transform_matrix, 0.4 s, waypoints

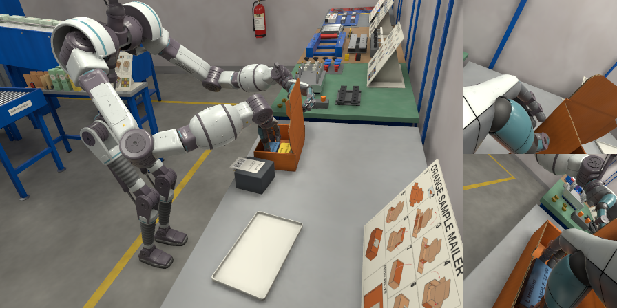R 754 -48 848, 15 1 -99, -2 100 1, 89, tips 21 5 154, 30 113 155, 6 114 154. L 840 111 965, 3 -91 -41, -100 -1 -5, 20, tips 21 -39 152, 30 -80 154, 6 -79 154. Base. Camera 1088 -1250 1565, -34 79 -51, 94 34 -10
right matrix: -0.989 -0.016 0.146 0.754 -0.015 1.000 0.009 -0.048 -0.147 0.007 -0.989 0.848; gripper: 0.089; thumb: 0.021 0.005 0.154; index: 0.030 0.113 0.155; middle: 0.006 0.114 0.154
left matrix: -0.043 -0.998 0.034 0.840 -0.410 -0.014 -0.912 0.111 0.911 -0.053 -0.408 0.965; gripper: 0.020; thumb: 0.021 -0.039 0.152; index: 0.030 -0.080 0.154; middle: 0.006 -0.079 0.154
base: 0.000 0.000 0.000

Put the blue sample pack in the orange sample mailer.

right matrix: -0.990 -0.012 0.142 0.754 -0.011 1.000 0.004 -0.049 -0.142 0.003 -0.990 0.842; gripper: 0.074; thumb: 0.024 0.022 0.154; index: 0.029 0.101 0.156; middle: 0.007 0.107 0.154
left matrix: -0.042 -0.999 0.030 0.834 -0.408 -0.011 -0.913 0.141 0.912 -0.050 -0.407 0.967; gripper: 0.035; thumb: 0.022 -0.030 0.153; index: 0.030 -0.086 0.155; middle: 0.006 -0.086 0.154
